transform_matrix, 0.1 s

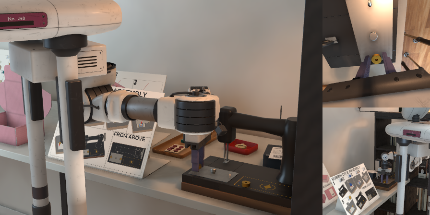R 564 -58 922, 0 0 -100, -84 -54 0, 32. Base. Camera -306 -1257 1505, 50 82 -26, 85 -52 0
matrix: 0.544 -0.839 -0.001 0.564 -0.839 -0.544 -0.003 -0.058 0.002 0.002 -1.000 0.922; gripper: 0.032
base: 0.000 0.000 0.000

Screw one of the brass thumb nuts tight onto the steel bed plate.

matrix: 0.766 -0.643 0.000 0.564 -0.643 -0.766 -0.003 -0.058 0.002 0.003 -1.000 0.923
